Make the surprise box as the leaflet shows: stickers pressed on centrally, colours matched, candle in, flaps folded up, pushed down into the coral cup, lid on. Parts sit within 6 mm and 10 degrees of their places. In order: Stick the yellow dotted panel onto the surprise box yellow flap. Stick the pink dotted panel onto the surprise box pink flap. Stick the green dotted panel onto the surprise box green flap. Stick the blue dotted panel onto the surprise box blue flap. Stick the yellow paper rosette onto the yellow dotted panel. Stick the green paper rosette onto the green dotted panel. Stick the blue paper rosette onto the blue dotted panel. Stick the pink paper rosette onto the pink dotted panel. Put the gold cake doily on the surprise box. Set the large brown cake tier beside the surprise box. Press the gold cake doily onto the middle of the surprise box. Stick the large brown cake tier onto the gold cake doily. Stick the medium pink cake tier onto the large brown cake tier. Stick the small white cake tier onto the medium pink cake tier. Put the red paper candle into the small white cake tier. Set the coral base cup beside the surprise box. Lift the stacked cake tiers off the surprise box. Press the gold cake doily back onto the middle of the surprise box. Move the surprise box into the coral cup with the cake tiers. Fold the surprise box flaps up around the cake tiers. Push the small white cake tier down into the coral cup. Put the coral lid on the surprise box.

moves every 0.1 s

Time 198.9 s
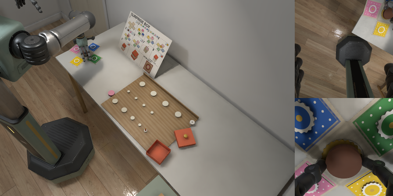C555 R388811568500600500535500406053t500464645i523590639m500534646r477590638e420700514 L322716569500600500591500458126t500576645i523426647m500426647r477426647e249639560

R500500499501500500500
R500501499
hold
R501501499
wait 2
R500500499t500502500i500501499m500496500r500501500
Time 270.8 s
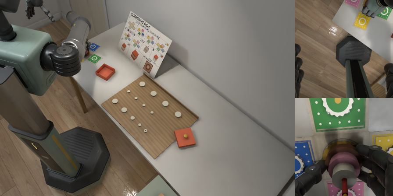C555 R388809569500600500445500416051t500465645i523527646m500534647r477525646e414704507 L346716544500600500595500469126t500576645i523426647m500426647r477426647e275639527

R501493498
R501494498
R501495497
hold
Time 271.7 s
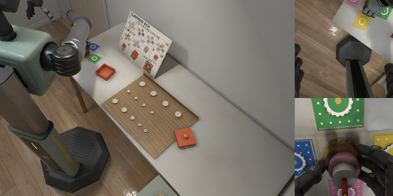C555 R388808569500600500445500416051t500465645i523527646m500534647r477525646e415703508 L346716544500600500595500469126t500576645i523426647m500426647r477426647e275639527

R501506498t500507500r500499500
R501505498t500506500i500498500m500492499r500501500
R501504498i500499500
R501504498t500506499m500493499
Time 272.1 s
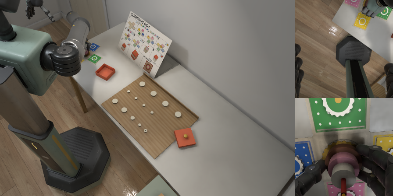C555 R388811569500600500445500416052t500464645i523528646m500534647r477526646e413705507 L346716544500600500595500469126t500576645i523426647m500426647r477426647e275639527

R501504498
R500504497t500505499
R500506497m500493499
R501507497i500499500
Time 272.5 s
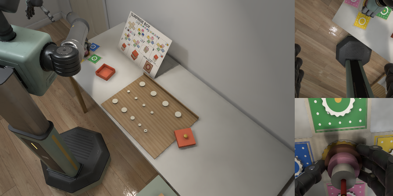C555 R388811569500600500445500416052t500464645i523528646m500534647r477526646e412706507 L346716544500600500595500469126t500576645i523426647m500426647r477426647e275639527

R501508497r500501501
hold
R501508497m500494500
hold
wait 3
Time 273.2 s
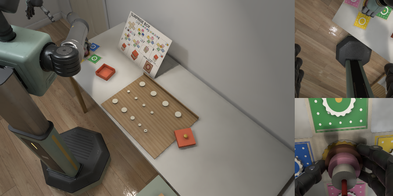C555 R388811569499600500445500416052t500464645i523528646m500535647r477527645e412706507 L346716544500600500595500469126t500576645i523426647m500426647r477426647e275639527

R500505497t500508499i500497500m500492499r500498501
R500503497t500511498i500496499m500490498r500497500
R500501497t500512498i500495499m500490499
R501499497r500497500
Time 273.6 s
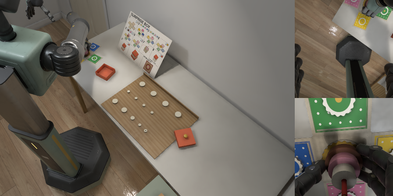C555 R388811569500600500445500416052t500465645i523528646m500534647r477526645e412706507 L346716544500600500595500469126t500576645i523426647m500426647r477426647e275639527

R501498497
R501497497
R500496497
R500495497
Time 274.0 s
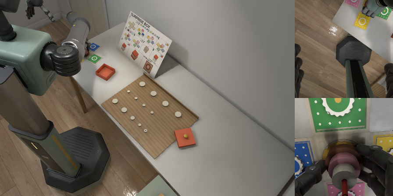C555 R388811569500600500445500416052t500465645i523528646m500534647r477526646e414705507 L346716544500600500595500469126t500576645i523426647m500426647r477426647e275639527

R501495498
R502494498
R501493498
R501493498
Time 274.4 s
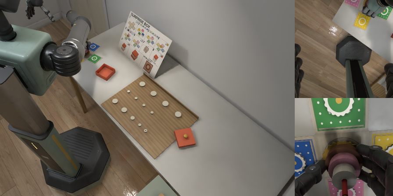C555 R388808569500600500445500416052t500465645i523528646m500534647r477526646e415703508 L346716544500600500595500469126t500576645i523426647m500426647r477426647e275639527

R501495497
R501496497
hold
hold
hold
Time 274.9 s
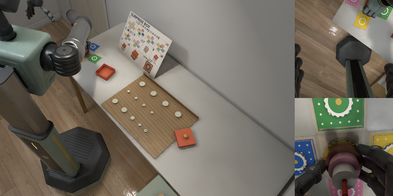C555 R388807569500600500445500416052t500465645i523528646m500534647r477526646e416702508 L346716544500600500595500469126t500576645i523426647m500426647r477426647e275639527

R500502498
R500505498
R501506498
R501506498
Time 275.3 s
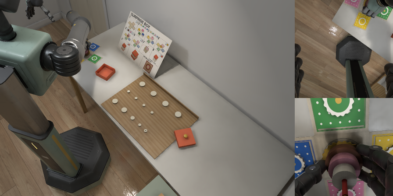C555 R388810569500600500445500416052t500465645i523528646m500534647r477526646e414704507 L346716544500600500595500469126t500576645i523426647m500426647r477426647e275639527

R501504497
R501502498
R501500498
hold
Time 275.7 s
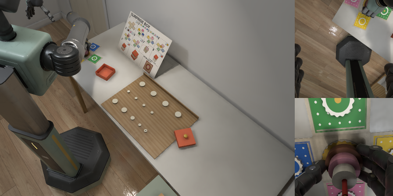C555 R388811569500600500445500416052t500465645i523528646m500534647r477526646e413705507 L346716544500600500595500469126t500576645i523426647m500426647r477426647e275639527

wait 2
R501499498t500506499i500498499m500495499r500498499
Rt500499500i500499500m500499500r500499500
Ri500501500m500501500r500501500
Rt500499500i500501500
Rt500499500i500502500m500501500r500502500
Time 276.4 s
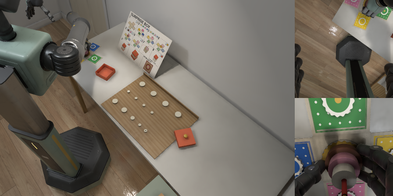C555 R388811569500600500445500416054t500463645i523529646m500536647r477527646e413705507 L346716544500600500595500469126t500576645i523426647m500426647r477426647e275639527

Ri500502500m500502500r500503500
Rt500495500i500505500m500505500r500506500
Rt500492500i500512500m500509499r500513500
R501499498t500493500m500507499
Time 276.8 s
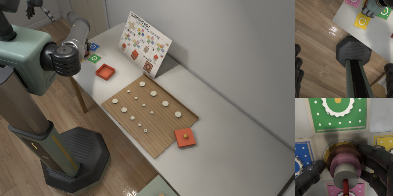C555 R388811569500600500445500416062t500460645i523534646m500540647r477532646e413705507 L346716544500600500595500469126t500576645i523426647m500426647r477426647e275639527

Rt500496500m500504499r500511500
Rt500499500m500499500r500507501
Rr500503500
hold
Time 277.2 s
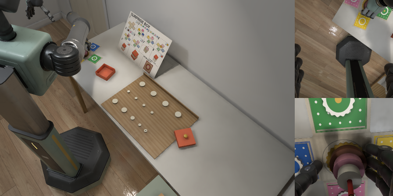C555 R388811569500600500445500416068t500457645i523541646m500543646r477542646e413705507 L346716544500600500595500469126t500576645i523426647m500426647r477426647e275639527

Rm500499500r500499500
R501498497499500500500m500499500
R501497498498500501500
R501498498497500502500
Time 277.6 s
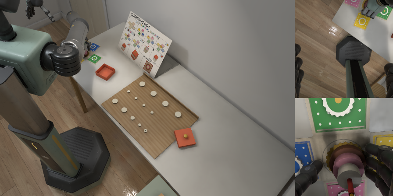C555 R388811569499600498445498416068t500457645i523541646m500542646r477542646e411706507 L346716544500600500595500469126t500576645i523426647m500426647r477426647e275639527

R501500497497500502500
hold
R501500497500500501500
R501501497
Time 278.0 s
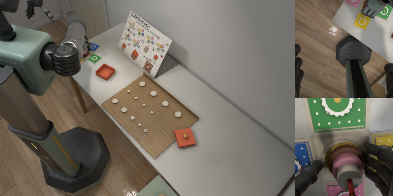C555 R388811569497600496445495416067t500457645i523541646m500542647r477542646e408707506 L346716544500600500595500469126t500576645i523426647m500426647r477426647e275639527

R501502497
hold
hold
R501502497t500502501i500498500m500498500r500498500
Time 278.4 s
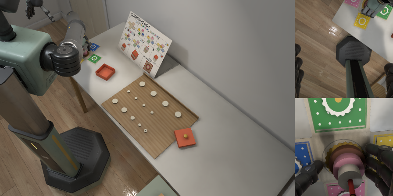C555 R388811569498600496445496417067t500458644i523541646m500542647r477542646e407707506 L346716544500600500595500469126t500576645i523426647m500426647r477426647e275639527

R502502497t500505500i500495500m500495500r500495500
R502502497t500508500i500491500m500491500r500491500
R502502497t500510500i500489500m500489500r500489500
R501502497t500501500i500499500m500499500r500499500e495503499
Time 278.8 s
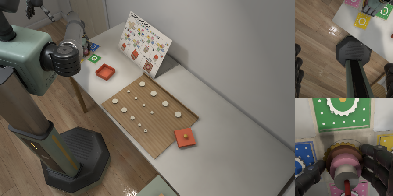C555 R389811571498600497445496417055t500463644i523533646m500536647r477533647e405708506 L346716544500600500595500469126t500576645i523426647m500426647r477426647e275639527

Rt500504500i500501500m500499500r500501500
Rt500506500i500501500m500498500r500501500
Rt500509499i500498499m500496499r500498499
hold
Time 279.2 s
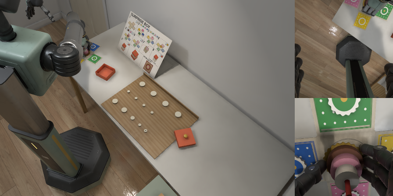C555 R389811571498600497445496417055t500465644i523533646m500537647r477533646e405708506 L346716544500600500595500469126t500576645i523426647m500426647r477426647e275639527

Rt500511498i500496499m500493499r500496499
Rt500510499
R500501494i500497500m500492499r500497500
Rt500507499
Rt500508499
Rt500509499m500491499
hold
Rt500511498i500498500m500490499r500498500
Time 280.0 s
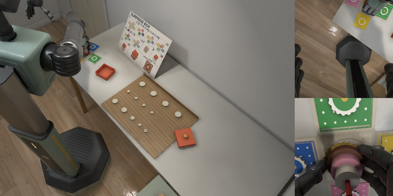C555 R389811571498600496445496416053t500466644i523530646m500537646r477531646e405708506 L346716544500600500595500469126t500576645i523426647m500426647r477426647e275639527

R501501496r500497500
R501501499t500513498i500496500m500489499r500496500
R500500498499500501500m500488499e491505497
R500499497498500501500m500487498r500495499e497501499
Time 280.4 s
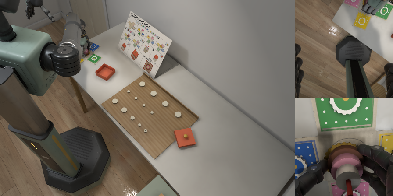C555 R388811571497600495445495416052t500468644i523529646m500538647r477530646e402709505 L346716544500600500595500469126t500576645i523426647m500426647r477426647e275639527

R501498497e502497500
R501497496
R502495496
R502492496501500500500
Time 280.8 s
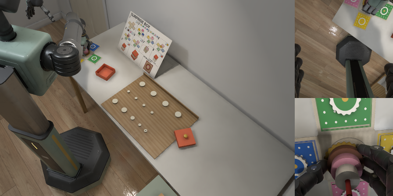C555 R389810571497600494445493417052t500467645i523529646m500537647r477530646e403707506 L346716544500600500595500469126t500576645i523426647m500426647r477426647e275639527

R501489496
R501489497501500500500
R501493497
hold
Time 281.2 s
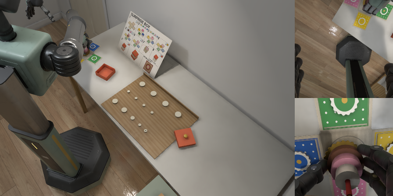C555 R389807571497600496445495417052t500467645i523529646m500537647r477530646e408703507 L346716544500600500595500469126t500576645i523426647m500426647r477426647e275639527

hold
hold
R500495495
R499490494
R499488494
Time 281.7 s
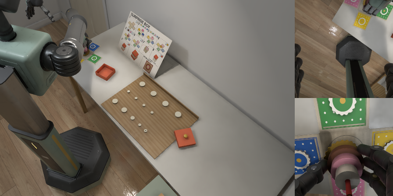C555 R388805571497600495445495417052t500467645i523529646m500537647r477530646e411701508 L346716544500600500595500469126t500576645i523426647m500426647r477426647e275639527

R498488493
R498488492
R498489492
R498490492
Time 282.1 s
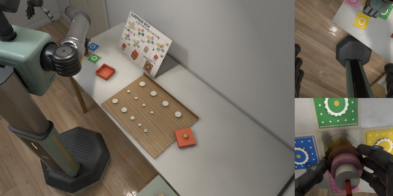C555 R387801568497600496445495417052t500467645i523529646m500537647r477530646e416696509 L346716544500600500595500469126t500576645i523426647m500426647r477426647e275639527

R497491492
R499494495
hold
hold
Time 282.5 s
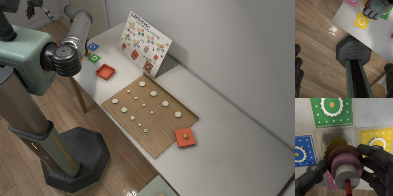C555 R386798567497600496445495417052t500467645i523529646m500537647r477530646e418694509 L346716544500600500595500469126t500576645i523426647m500426647r477426647e275639527

R499496497
R499492495
R499490495
R499490495
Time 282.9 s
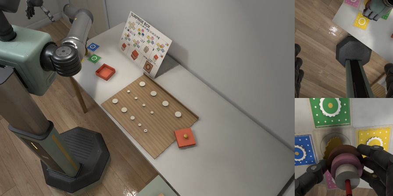C555 R385796566497600495445494417052t500467645i523529646m500537647r477530646e420693509 L346716544500600500595500469126t500576645i523426647m500426647r477426647e275639527

R499490495
R499491495
R499491496
R499492496
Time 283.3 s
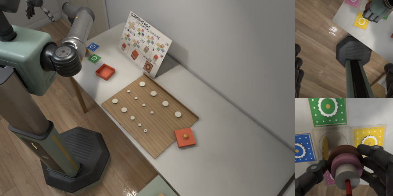C555 R384792565497600495445494417052t500467645i523529646m500537647r477530646e422690509 L346716544500600500595500469126t500576645i523426647m500426647r477426647e275639527

R500495497
R500497497
hold
hold
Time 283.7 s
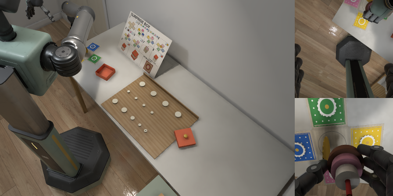C555 R384791564497600495445494417052t500467645i523529646m500537647r477530646e423689509 L346716544500600500595500469126t500576645i523426647m500426647r477426647e275639527

hold
hold
hold
hold
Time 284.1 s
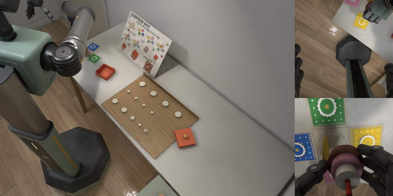C555 R384791564497600495445494417052t500467645i523529646m500537647r477530646e423689509 L346716544500600500595500469126t500576645i523426647m500426647r477426647e275639527

hold
hold
hold
hold
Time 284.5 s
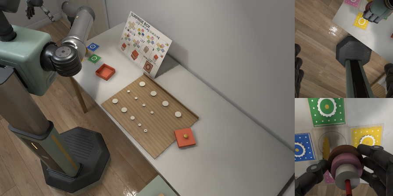C555 R384791564497600495445494417052t500467645i523529646m500537647r477530646e423689509 L346716544500600500595500469126t500576645i523426647m500426647r477426647e275639527

hold
R511499499500497499500
R521499499500493499500
R526498499501486500500
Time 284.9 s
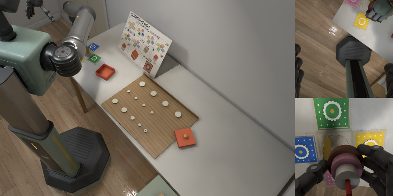C555 R387791564498600495448495415052t500467645i523529646m500537647r477530646e425688509 L346716544500600500595500469126t500576645i523426647m500426647r477426647e275639527

R528498498501481501500
R529498498500478500500
R528498499500477500500
R527499499500477500500
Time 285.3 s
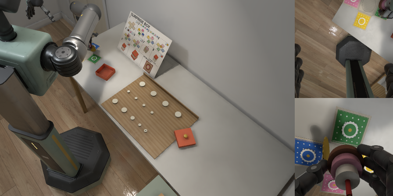C555 R401791564499600495479495402052t500467645i523529646m500537647r477530646e432685508 L346716544500600500595500469126t500576645i523426647m500426647r477426647e275639527

R527499501500477500500
R528498502500477500500
R528499502501478500500
R528499503501477500500e508501498
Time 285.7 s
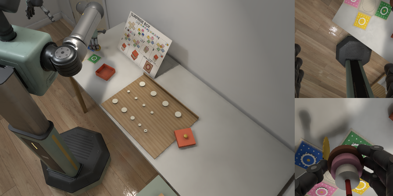C555 R413791565501600495514495401052t500467645i523529646m500537647r477530646e436681507 L346716544500600500595500469126t500576645i523426647m500426647r477426647e275639527

R527499504500477500500e506507500
R527500503500477500500e506508498
R527501502500478500500e507508498
R527502499500480500500e508504497
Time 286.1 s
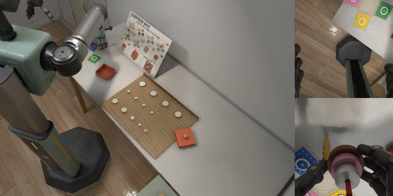C555 R425791567503600495547495412052t500467645i523529646m500537647r477530646e440683506 L346716544500600500595500469126t500576645i523426647m500426647r477426647e275639527

R525504495500482500500e511504497
R520504492501488500500e516506495
R513505489501494500500
R506503492
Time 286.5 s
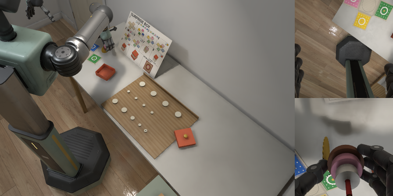C555 R433793565504600496563495422052t500467645i523529646m500537647r477530646e448685504 L346716544500600500595500469126t500576645i523426647m500426647r477426647e275639527

R501499497500500500500
hold
hold
hold
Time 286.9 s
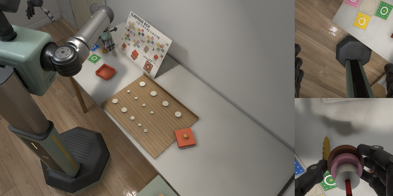C555 R433793564504600496563495422052t500467645i523529646m500537647r477530646e448684503 L346716544500600500595500469126t500576645i523426647m500426647r477426647e275639527

hold
hold
hold
R504501494
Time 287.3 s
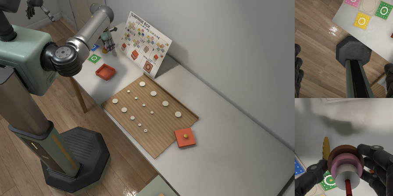C555 R433793564504600496563495422052t500467645i523529646m500537647r477530646e448684503 L346716544500600500595500469126t500576645i523426647m500426647r477426647e275639527

R507502490
R509502488
R509502488
R509504488
